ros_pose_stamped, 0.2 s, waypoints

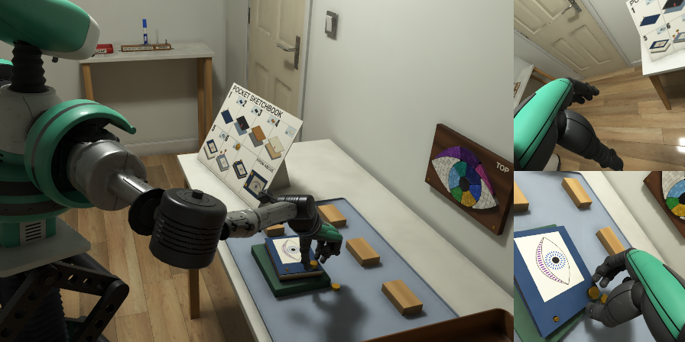R 449 -456 74, 0 0 -100, 100 -2 0, 32, tips 15 23 125, 24 70 125, 6 70 126, -10 40 66, -21 40 59. L 383 457 387, 0 0 -100, -100 0 0, 96, tips 15 12 123, 21 -106 124, 4 -106 125, -13 -107 122, -28 -104 102. Base. Camera -329 -978 771, 66 60 -45, 69 -72 3
right_pose: {position: {x: 0.4487, y: -0.4558, z: 0.0743}, orientation: {x: 0.714, y: 0.700, z: 0.001, w: 0.001}}
right_gripper: {position: 0.0315}
right_thumb: {thumb_x: 0.0150, thumb_y: 0.0234, thumb_z: 0.1246}
right_index: {index_x: 0.0239, index_y: 0.0699, index_z: 0.1254}
right_middle: {middle_x: 0.0062, middle_y: 0.0699, middle_z: 0.1255}
right_ring: {ring_x: -0.0099, ring_y: 0.0400, ring_z: 0.0663}
right_little: {little_x: -0.0210, little_y: 0.0396, little_z: 0.0591}
left_pose: {position: {x: 0.3831, y: 0.4572, z: 0.3866}, orientation: {x: -0.707, y: 0.707, z: -0.001, w: 0.000}}
left_gripper: {position: 0.0960}
left_thumb: {thumb_x: 0.0150, thumb_y: 0.0120, thumb_z: 0.1231}
left_index: {index_x: 0.0211, index_y: -0.1057, index_z: 0.1242}
left_middle: {middle_x: 0.0040, middle_y: -0.1062, middle_z: 0.1253}
left_ring: {ring_x: -0.0126, ring_y: -0.1069, ring_z: 0.1215}
left_little: {little_x: -0.0281, little_y: -0.1044, little_z: 0.1022}
base: {forward: 0.0000, left: 0.0000, turn_left: 0.000}

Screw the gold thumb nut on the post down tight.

right_pose: {position: {x: 0.4488, y: -0.4558, z: 0.0740}, orientation: {x: 0.714, y: 0.700, z: 0.000, w: 0.001}}
right_gripper: {position: 0.0115}
right_thumb: {thumb_x: 0.0150, thumb_y: 0.0354, thumb_z: 0.1246}
right_index: {index_x: 0.0239, index_y: 0.0579, index_z: 0.1254}
right_middle: {middle_x: 0.0062, middle_y: 0.0579, middle_z: 0.1255}
right_ring: {ring_x: -0.0099, ring_y: 0.0402, ring_z: 0.0666}
right_little: {little_x: -0.0207, little_y: 0.0396, little_z: 0.0593}
left_pose: {position: {x: 0.3833, y: 0.4572, z: 0.3866}, orientation: {x: -0.707, y: 0.707, z: -0.001, w: 0.000}}
base: {forward: -0.0001, left: -0.0001, turn_left: 0.000}
